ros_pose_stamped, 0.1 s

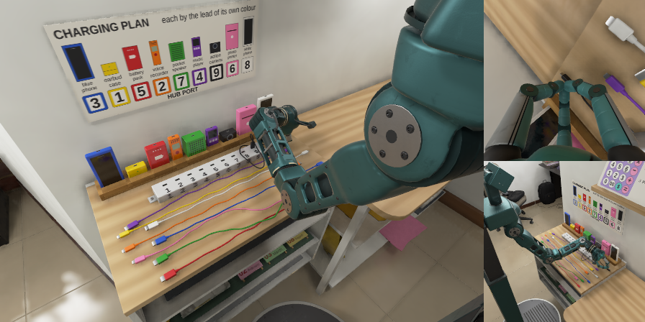R 564 -295 36, 31 -51 -80, 1 85 -53, 0, tips 0 -8 151, 7 4 150, -7 4 150. Base. Camera 10 283 592, 61 -42 -67, -55 -83 1
pose: {position: {x: 0.5640, y: -0.2945, z: 0.0361}, orientation: {x: -0.038, y: 0.949, z: -0.274, w: 0.152}}
gripper: {position: 0.0000}
thumb: {thumb_x: 0.0000, thumb_y: -0.0085, thumb_z: 0.1506}
index: {index_x: 0.0065, index_y: 0.0038, index_z: 0.1502}
middle: {middle_x: -0.0066, middle_y: 0.0038, middle_z: 0.1501}
base: {forward: 0.0000, left: 0.0000, turn_left: 0.000}

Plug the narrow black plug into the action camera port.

pose: {position: {x: 0.5636, y: -0.3033, z: 0.0324}, orientation: {x: -0.019, y: 0.939, z: -0.269, w: 0.214}}
thumb: {thumb_x: 0.0000, thumb_y: -0.0081, thumb_z: 0.1509}
index: {index_x: 0.0055, index_y: 0.0036, index_z: 0.1498}
middle: {middle_x: -0.0055, middle_y: 0.0036, middle_z: 0.1497}
